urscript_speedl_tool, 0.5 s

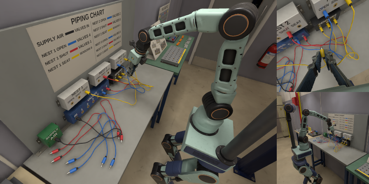R -9 502 725, -25 94 22, 64 -1 77, 14. Base. Camera 696, 5 67 74, 100 -8 0

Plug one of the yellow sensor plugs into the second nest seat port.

speedl(in_tool([0.107, -0.081, 0.062, 0.15, -0.01, -0.44]), a=5)
rq_move(255)
set_base([0.000, 0.000, 0.000])
